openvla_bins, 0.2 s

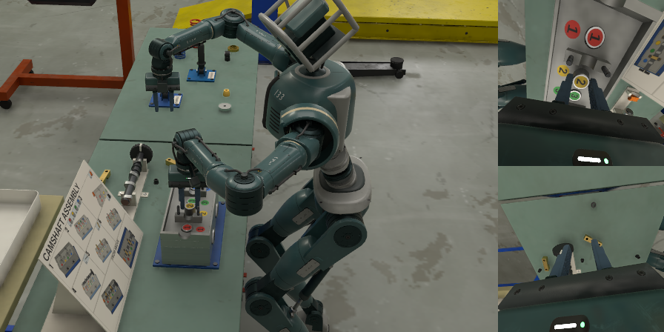R -285 -197 2179, -2 83 55, 100 -3 9, 38. L -167 108 1838, -2 83 55, -100 0 -5, 30. Base. Camera 1229, 2 -84 -55

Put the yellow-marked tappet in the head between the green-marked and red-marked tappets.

128 128 128 128 128 128 89 128 131 130 128 128 128 57 128 128 128
